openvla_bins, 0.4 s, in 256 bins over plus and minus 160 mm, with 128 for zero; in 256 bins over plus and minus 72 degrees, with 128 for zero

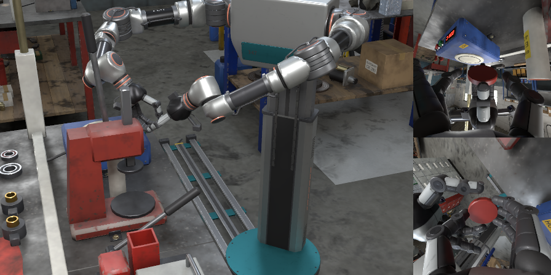R -174 -51 1923, 60 78 18, -69 40 60, 49, tips 0 -32 144, 23 26 146, 0 35 147, -23 27 146. L -160 -47 1921, -68 42 60, -44 41 -80, 75, tips 0 47 145, 23 -102 129, 0 -46 147, -23 -102 130. Base. Camera 1074, 0 -89 -46

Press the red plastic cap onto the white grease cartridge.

122 118 126 134 143 135 69 128 128 128 128 128 128 128 128 128 128 128 128 156 111 103 128 128 128 154 128 128 128 128 128 128 128 128 128 128 128 128 128 128 128
